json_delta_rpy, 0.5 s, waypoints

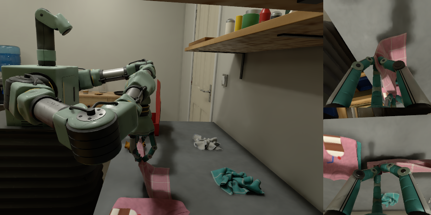R 386 -221 132, 1 0 -100, 53 85 0, 7, tips 0 1 144, 12 10 145, -14 9 144. L 385 -43 132, 0 1 -100, 98 18 0, 0, tips 0 9 148, 5 -4 148, -5 -5 148. Base. Camera 386 -898 443, 10 98 -20, 100 -9 4

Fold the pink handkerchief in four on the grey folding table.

{"right": {"position": {"x": -53.1, "y": 0.6, "z": -28.8}, "rotation": {"roll": 0.0, "pitch": 0.2, "yaw": 0.0}, "grip": 0.00, "thumb": {"thumb_x": 0.0, "thumb_y": 8.2, "thumb_z": -5.6}, "index": {"index_x": -12.5, "index_y": -9.8, "index_z": -8.5}, "middle": {"middle_x": 9.1, "middle_y": -6.0, "middle_z": -4.7}}, "left": {"position": {"x": -53.0, "y": 0.3, "z": -28.5}, "rotation": {"roll": 0.0, "pitch": 0.1, "yaw": -0.1}, "grip": 0.13, "thumb": {"thumb_x": 0.0, "thumb_y": -19.7, "thumb_z": -11.8}, "index": {"index_x": -22.7, "index_y": 14.0, "index_z": -17.7}, "middle": {"middle_x": 22.6, "middle_y": 14.5, "middle_z": -17.8}}, "base": {"forward": -0.1, "left": 0.2, "turn_left": 0.0}}
